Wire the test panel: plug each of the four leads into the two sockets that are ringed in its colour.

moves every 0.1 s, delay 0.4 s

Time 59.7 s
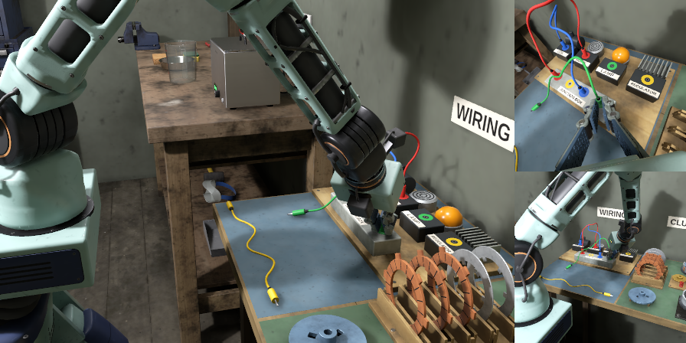C523 R558612452532578554586499449010e479492399

hold
R499498499e499496506
R496488493499501501500e491489508
R491478489498502501500e481480511
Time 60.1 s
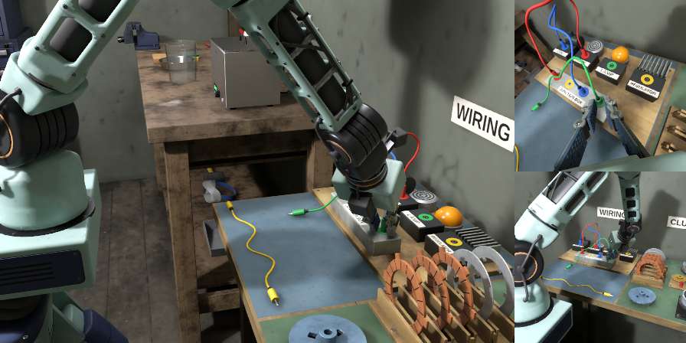C523 R558612452531578553586500449023e479492400

R484472494494505504500e474472527
R480471505491508507500e470469543
R482476514489510508500
R485483518488510509500
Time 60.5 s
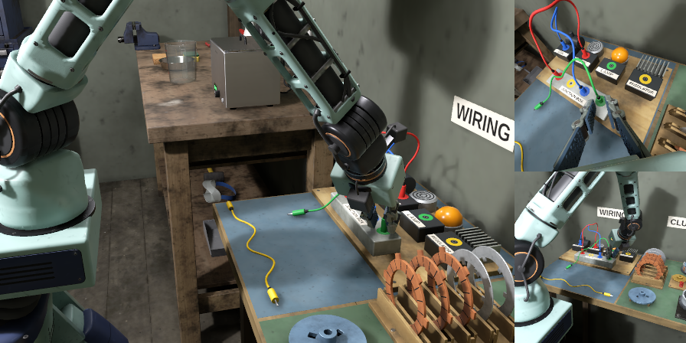C523 R556608450531579552586500448023e477489402

R487489520489510510500
R488491521489511510500
R488494521489511511500
R488496522490511511500
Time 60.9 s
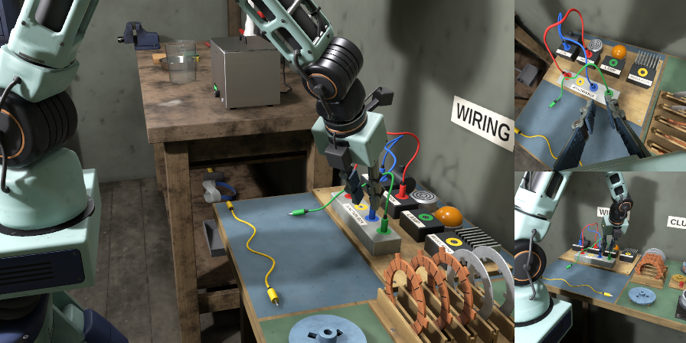C523 R549597453529588537579500438023e465477417

R488499522491511511500
R488500521491511511503
R488502521491511512500
R488503521492511512505
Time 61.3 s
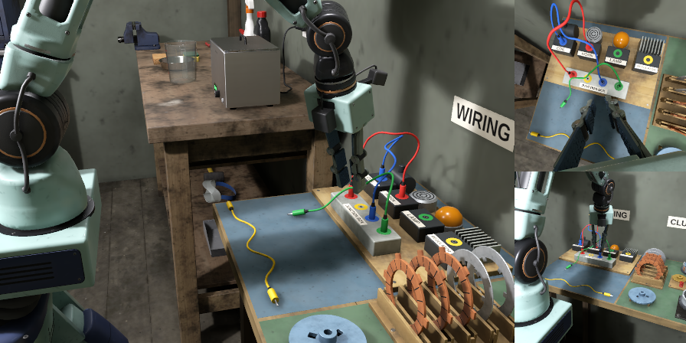C523 R543593462519596519568500426023e460474434

R488503521493511512500
R489503521493510512504
R489503521494510513500
R489504521495511514504
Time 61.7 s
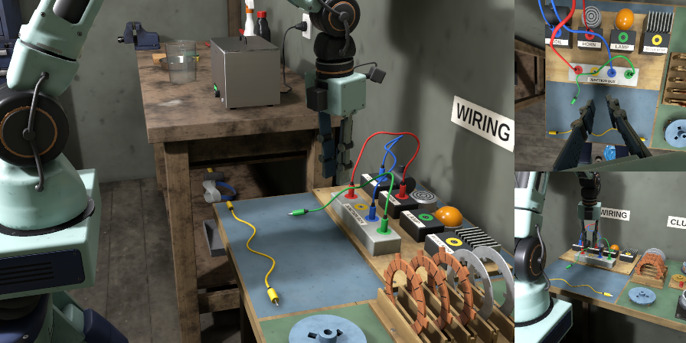C523 R538593471504600503555500416028e462478445

R489506521495511514500
R490510520495510513500
R491514518496511513503
R493518516497511514500
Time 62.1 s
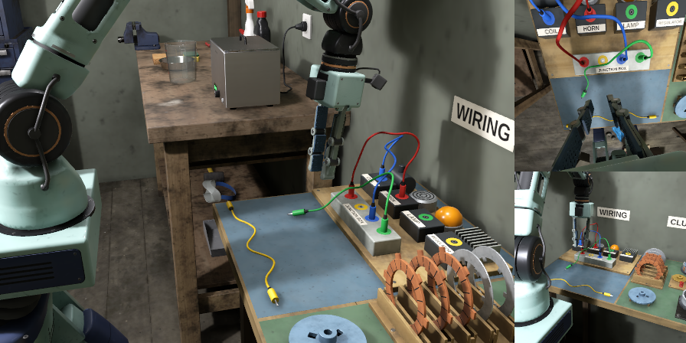C523 R533594480485599493541500409035e469485455

R495523513498511514500
R497526509498510513500
R499527505499508511500
R500525502500506508500
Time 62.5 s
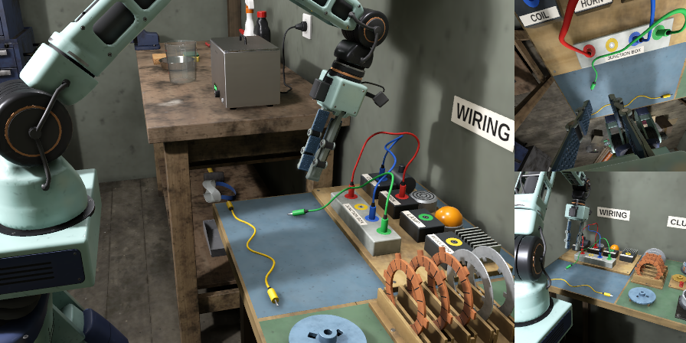C523 R528599489465593490525499403040e478497463

R501520500
R500513500
R500507500
R500504500
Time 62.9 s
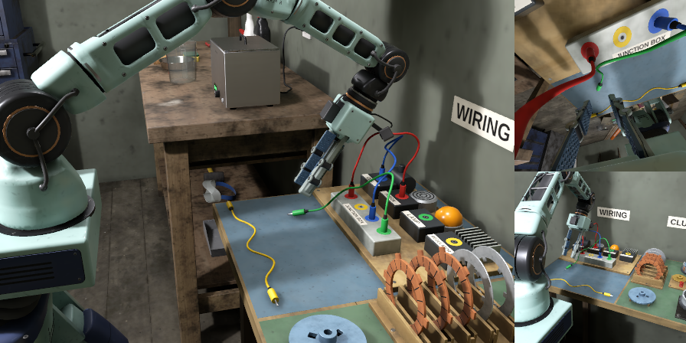C523 R527610492447585493512500401040e490513466

hold
hold
hold
R499501498500506497500
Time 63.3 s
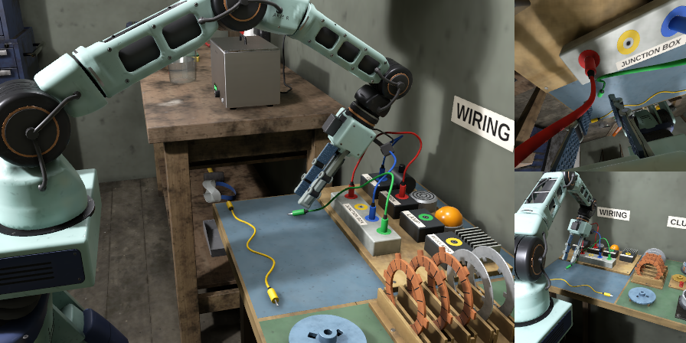C523 R527615492445584494510500401040e492518466

R498503497500512494495
R497503496500516492500
R497504497499517492487
R497505498499517492500
R498507499499515493494
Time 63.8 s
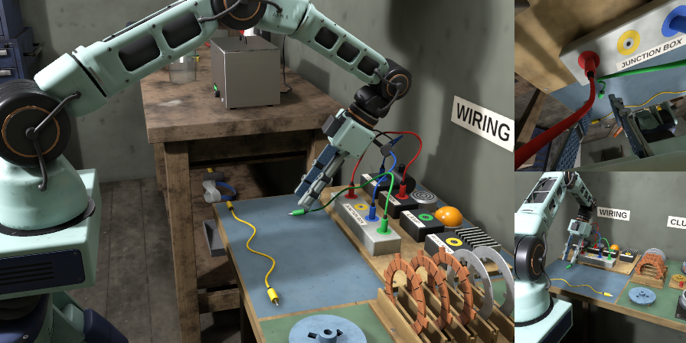C523 R527616492447585496507500400040e492517465

R498509498499511495500
R499511499499506497500
R499507500
R500503500
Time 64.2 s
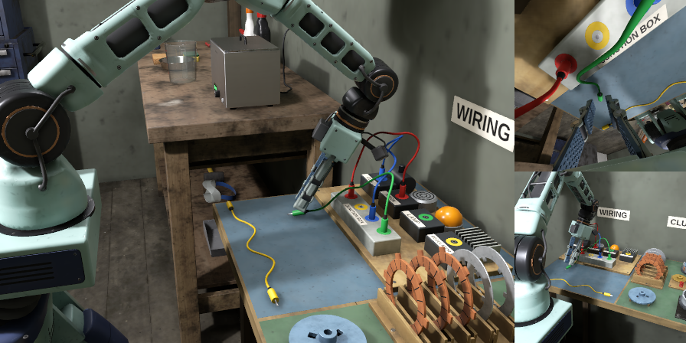C523 R526618491458590508482500402027e486506462

R500500500500500500500
R500500500500500500476
hold
hold
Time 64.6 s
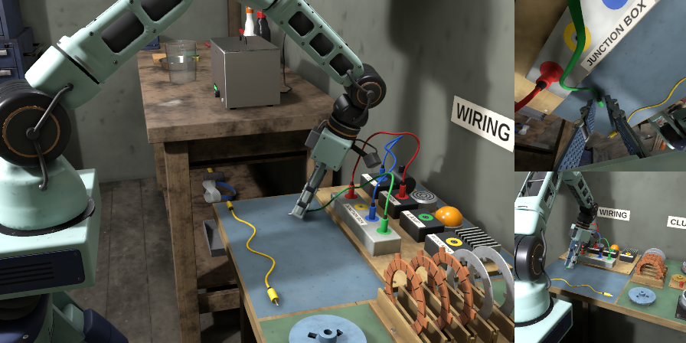C523 R525622490464592511471500404023e485503462

hold
hold
hold
R500498500499500499500
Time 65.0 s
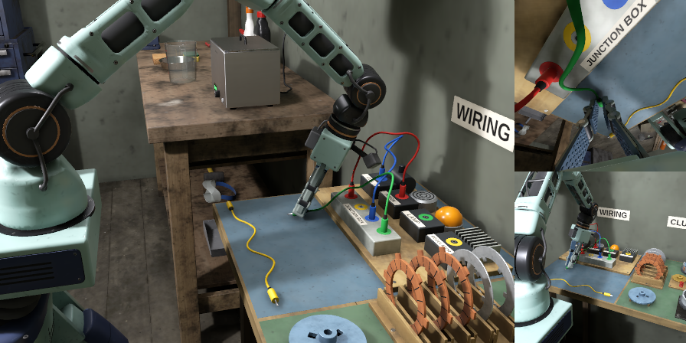C523 R525622490464592511471500404011e485503462

R500485500498500496500
R502470499498500493500
R509458497496500488500
R516454494495500484500
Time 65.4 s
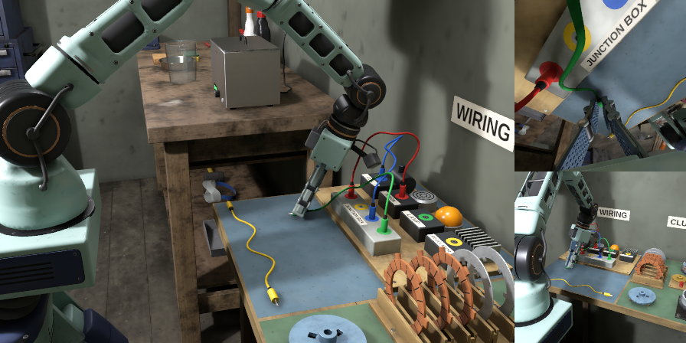C523 R525622490464593511471500404010e485503462

R520452493494499483500
R521453491494499482500
R525456490494499482500e468479499
R527461489494500482500
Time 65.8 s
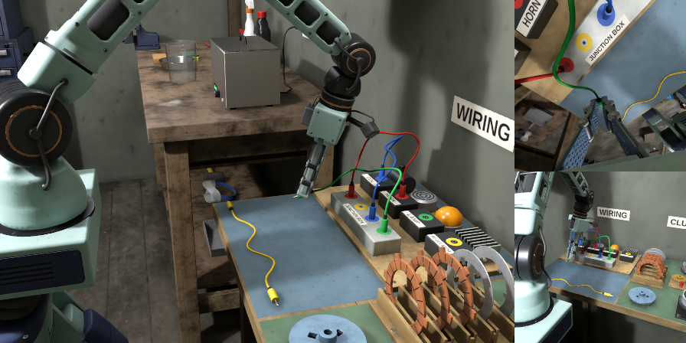C523 R528608489477597507471500404010e476494461

R533470488494500482500
R538478485494500482500
R541489484494499482500
R542496484494499481500
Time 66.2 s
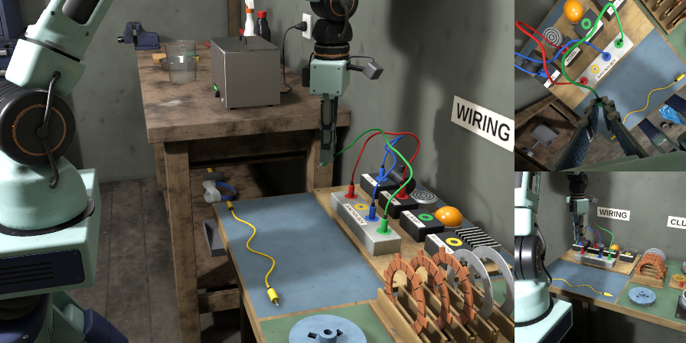C523 R538588485504600499472501404010e461482459

R542500484495500481500
R543502484495500481500
R542508483494500482500
R540517484494500482500
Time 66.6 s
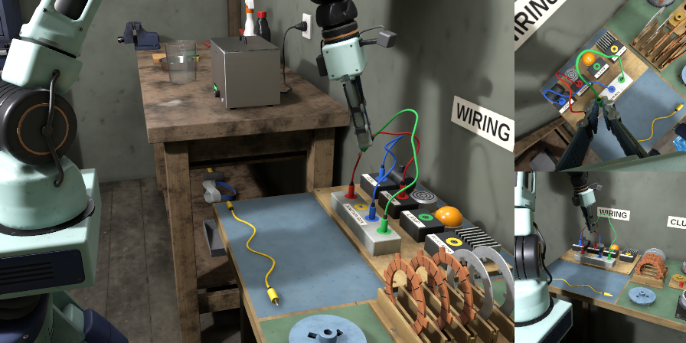C523 R555580479531595491473500404010e456479460

R528534489495500483500
R514546493496500484500
R504544497496500488500
R499535499497500492500
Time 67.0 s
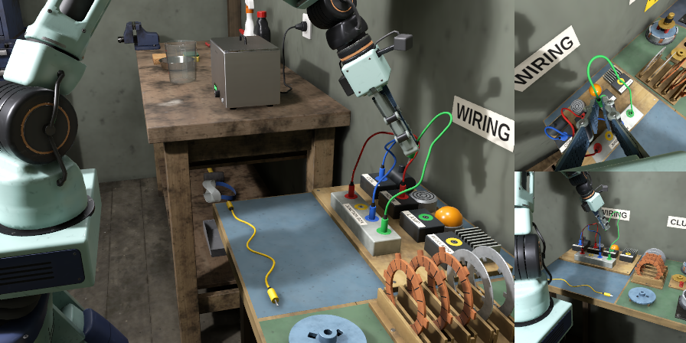C523 R573581472555582484473500404010e458483466

R498526499
R498517499500500499500
R499509500
R500505500
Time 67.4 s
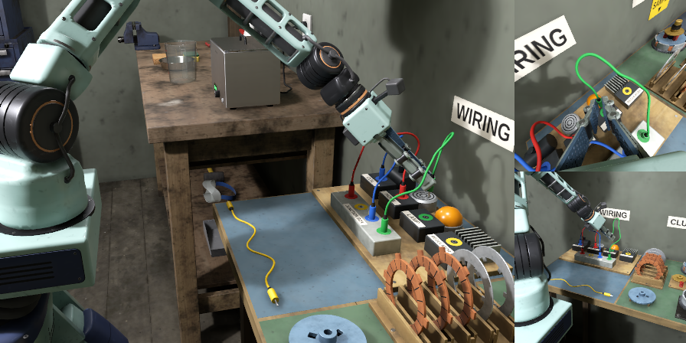C523 R579598470570568480473500404010e458498484

hold
hold
hold
R500504501500500499500
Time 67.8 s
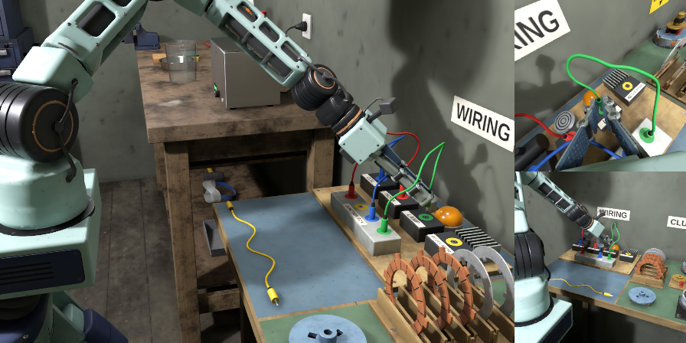C523 R579605470572567480473500404010e458506491

R500507502500500497500
R499510501
R499509500
R500506499
R500504500500500500500
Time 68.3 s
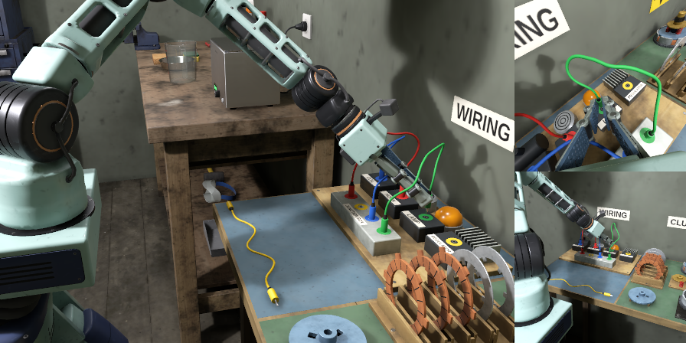C523 R579606470572567480473500404010e458506492

hold
hold
R500508500
R499513499
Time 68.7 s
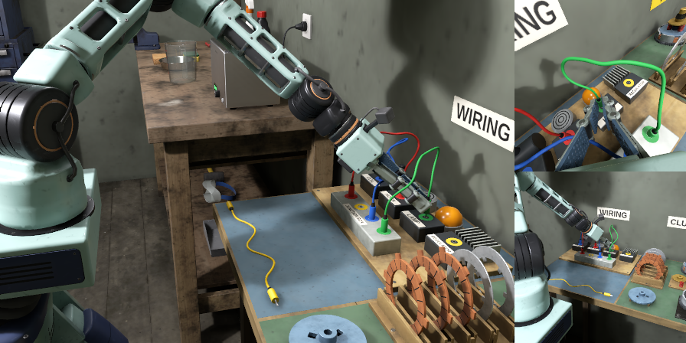C523 R579608470574565480473501404010e458511495

R499516499
R498517499
R498517500
hold
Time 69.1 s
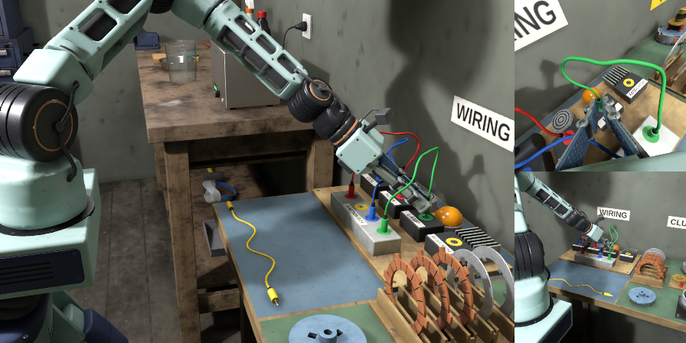C523 R579609471574564480473501404010e458512496

hold
R499505500
R500500500500500503513
R500499500
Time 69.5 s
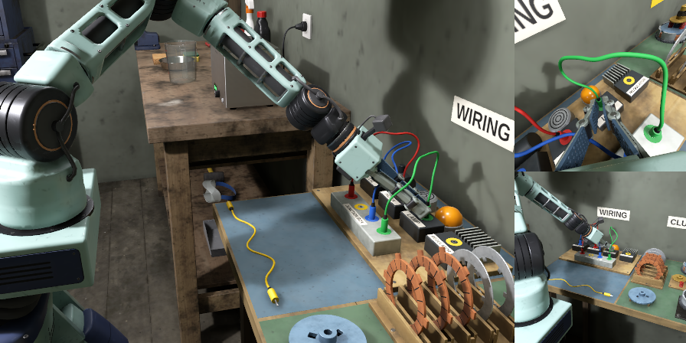C523 R579611470575563480473502404011e457515498

hold
R500499500
R500497500
R500486500500500501500
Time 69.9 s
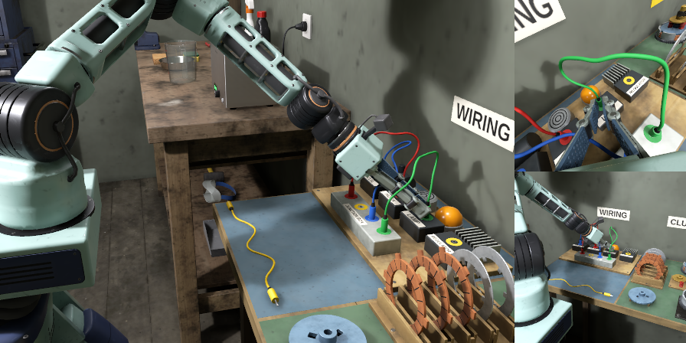C523 R579611470574564480473501404011e457514497

R500475500499500501500
R500468500499501501500
R500466501500501502500
R500466501501501502500
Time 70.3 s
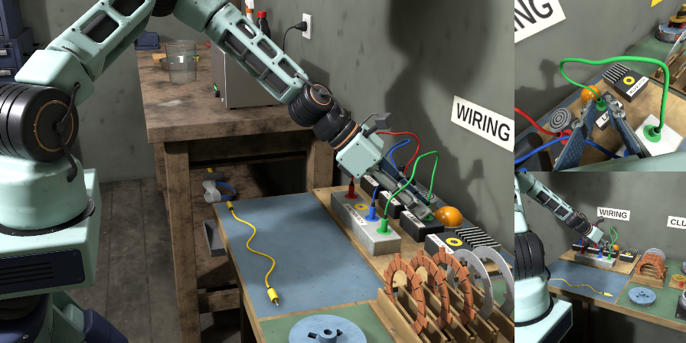C523 R579611471574564480473501404024e458512496

R500465500501501502500
R498462502501502503500
R494461503502504506500
R482470507503506510500
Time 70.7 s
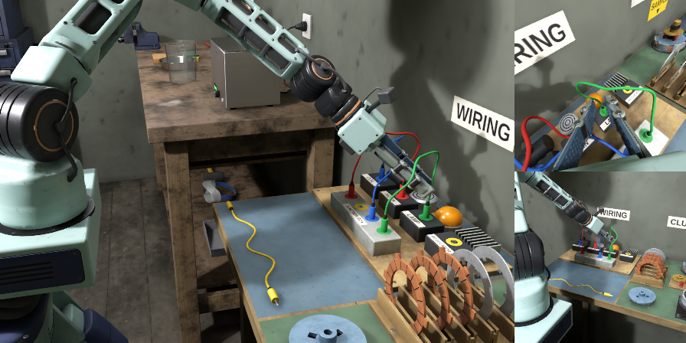C523 R579598471572566479472500404024e455502490

R470484511505508513500
R464495515506509515500
R467501514507510515500
R467502513507510515500
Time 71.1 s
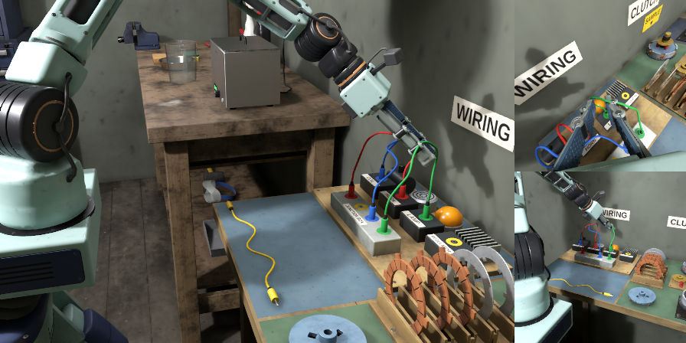C523 R577582471568570478469500405023e453491480

R465502512508510515500
R466502512508510514500
R464500513509510514500
R461499513509510514500
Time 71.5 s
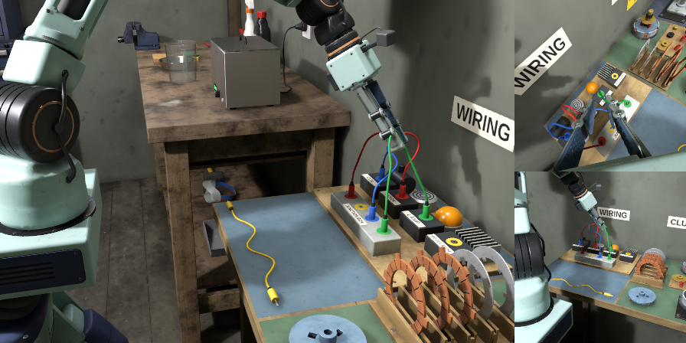C523 R564580476548585477457500410024e452485473

R463500512509510513503
R470509510509510514500
R470510509510510514505
R468509509511510513500
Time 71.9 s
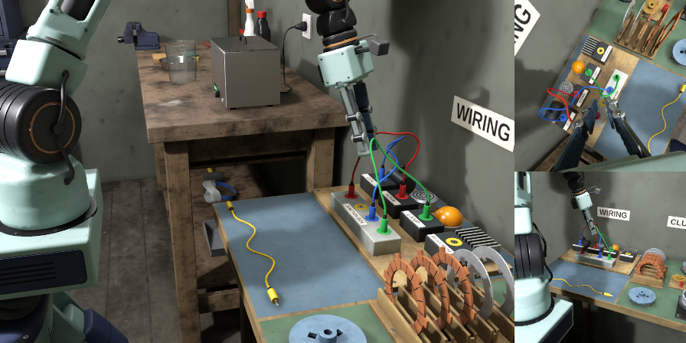C523 R551583480525596484445501417023e454483469

R468508508512510512503
R469508509512510511500
R468508509513510511503
R469508508513510511500
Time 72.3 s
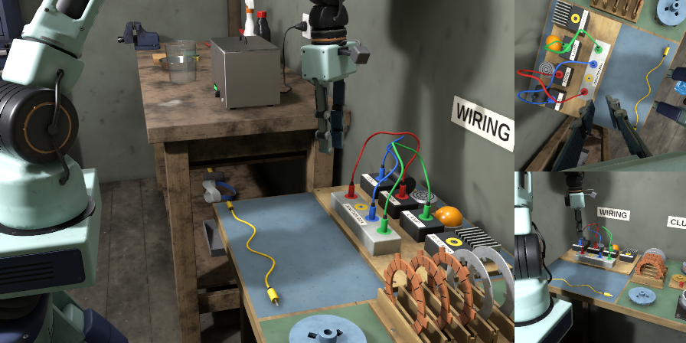C523 R536584485505600496433500426029e455481465

R469508507514510510500
R469508508514509510500
R468509508514509509504
R469509507514509508500
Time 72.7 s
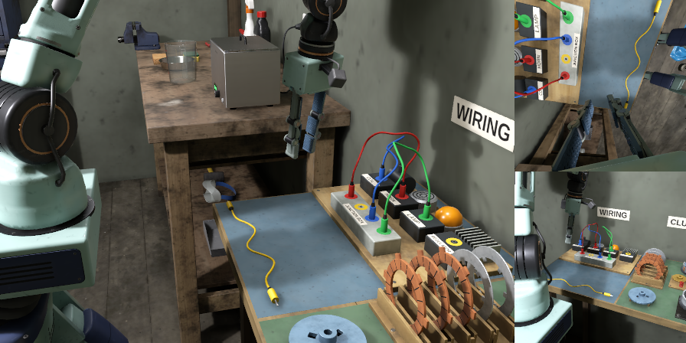C523 R522588489488598515423501437036e455479459

R467509507515510508500
R469511507515510508500
R468517507515509508500
R474526505515509506500
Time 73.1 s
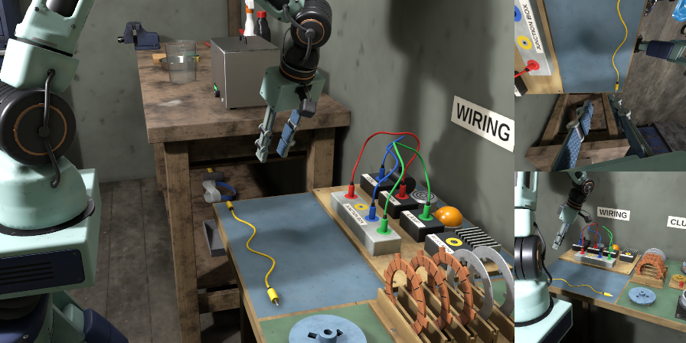C523 R508591492478590537414501449040e454476453

R481535503515509505500e537522506
R490537500513508504500e544529509
R497534499509505503500
R500524499504502501500
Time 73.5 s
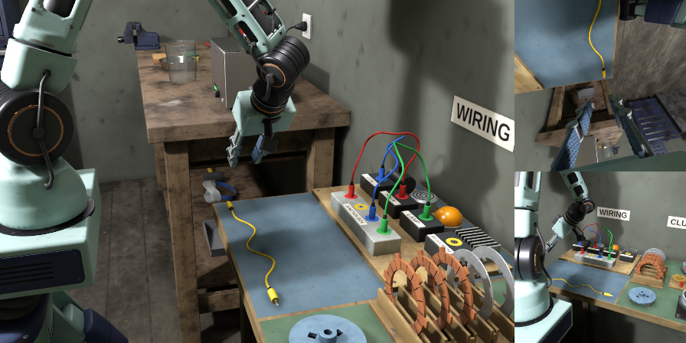C523 R494597495475576560408500462039e456475448

R499514500
R499507500
R500504500
R501502500
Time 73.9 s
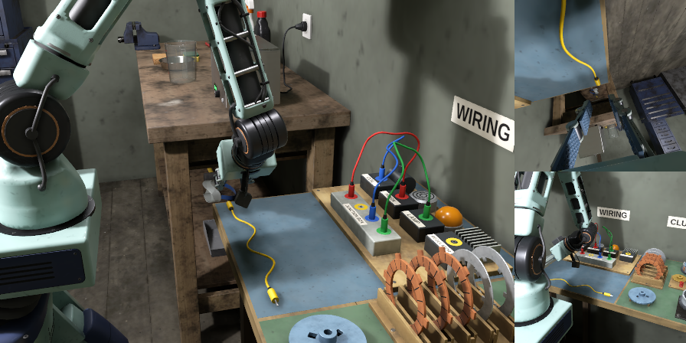C523 R489612496478562575404500473039e473487451

hold
hold
R498508502500500500487
R497517504500501500484
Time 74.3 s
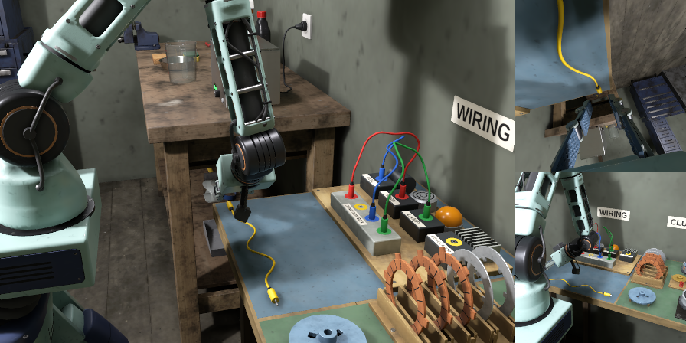C523 R489616496479561576404500473039e477490452

R498518504
R499513501
R500507500
hold
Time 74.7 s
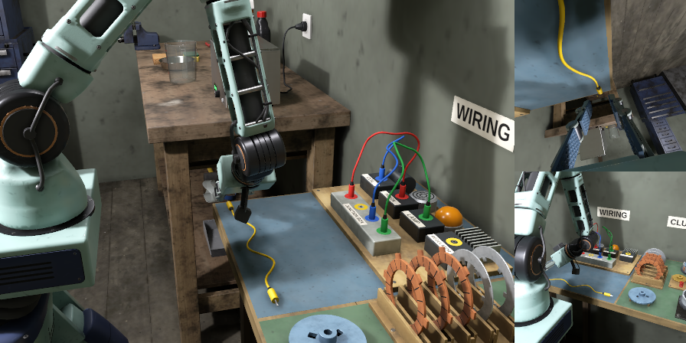C523 R488618496479562576404500473037e478491453

R500502500500500500500
R500502500500500500490
R500502500500500500490
R500502500499500500490
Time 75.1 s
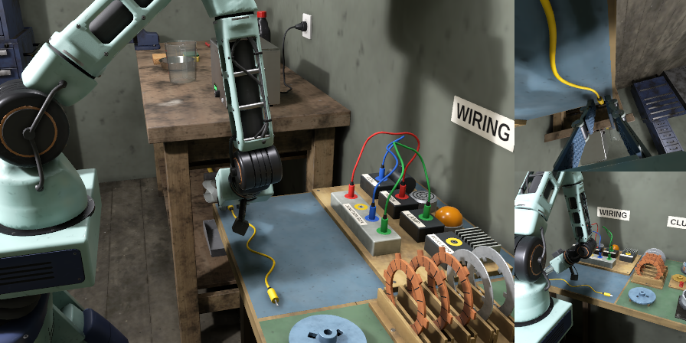C523 R488623497479561576404500473023e482496454

R500501500499500500483
R500501500
hold
hold
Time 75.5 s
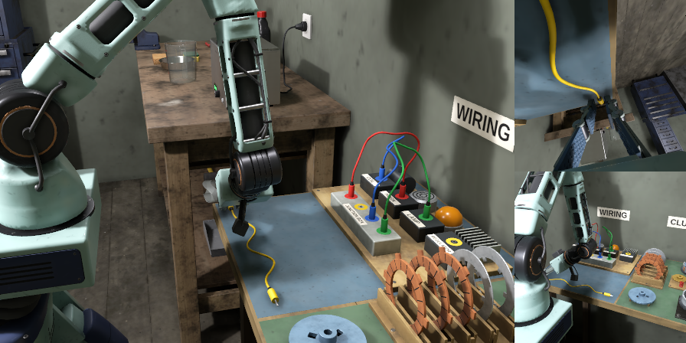C523 R488624497479561577404501473017e483496454

hold
R500499500
R501489500496499499500
R503477499492497498500
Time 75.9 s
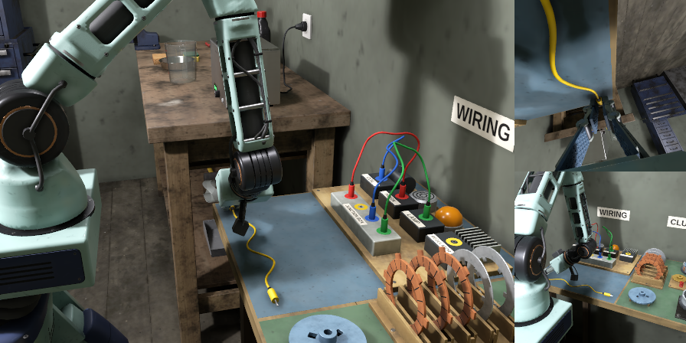C523 R488624497479561576404500474011e482496454

R510474496488494497500
R517478492487490496500
R521484490488488496500
R522488490488488495500
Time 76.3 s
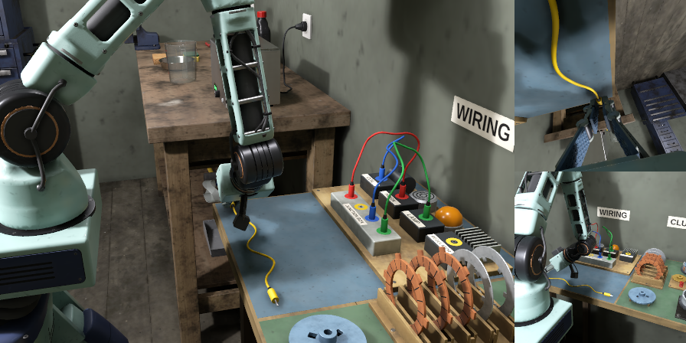C523 R488621497479564574404500473010e480494454

R522489491488487494500
R521490491489487494500
R520490491489487493500
R520490491489487492500
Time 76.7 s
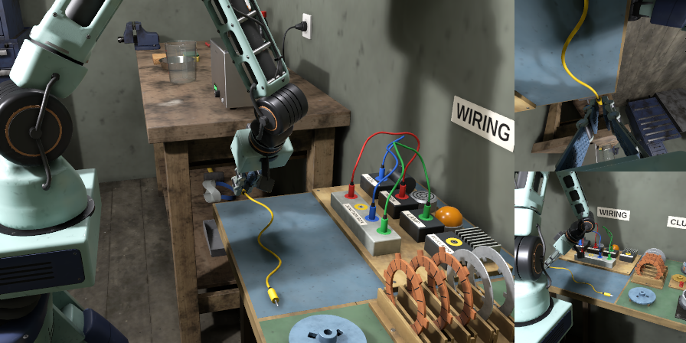C523 R496612493474578557409500459010e467483454

R519490491489487492500
R518491491490487492500
R518491492491487491500
R518491491491488491500e490499509
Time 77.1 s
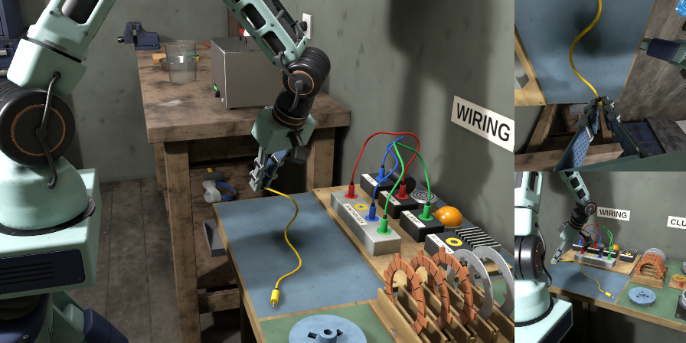C523 R505607490473589537419500441010e463482457

R517491491492488490500
R517491491492487490500
R517491490492487489500
R517491490492487489500
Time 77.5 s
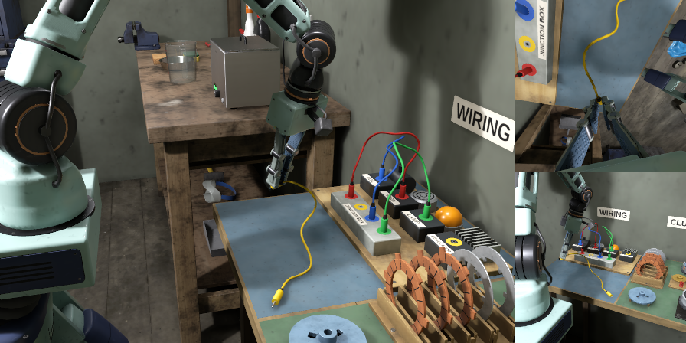C523 R513602486480596519432500427010e459482460

R516492490493487489500
R517492490494487488500
R518492490494490486500
R521492491493493485500
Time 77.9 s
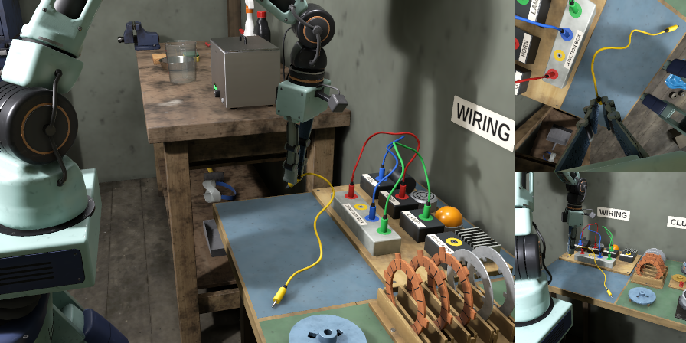C523 R521599482493600505447500415010e455480462

R525493494493496484500
R527496498493499483500
R528499504493500483500
R528501508493500482500
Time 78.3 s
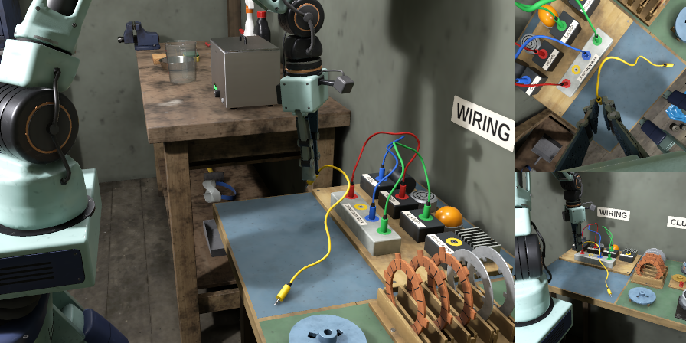C523 R529595477512599496463501407010e450478462

R528505510493500482500
R525509510493500483500
R517518507495500486500
R508524504497500490500
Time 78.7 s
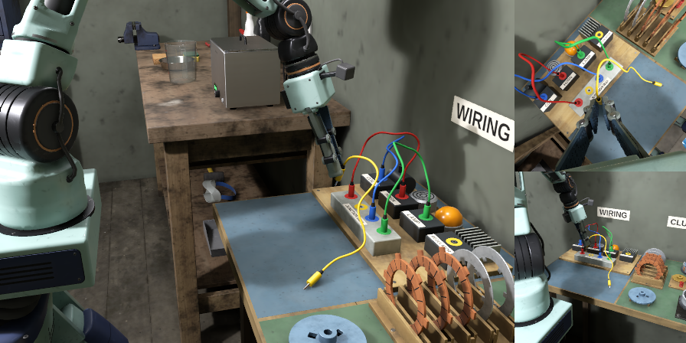C523 R541593478536592487465500406010e445479467

R503521501498500495500
R501515500
R500508499
R499505499
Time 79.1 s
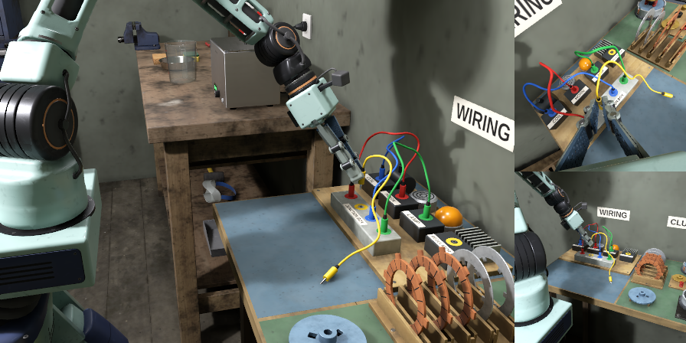C523 R549599481555581480465500406010e441489484

hold
hold
hold
R500503500
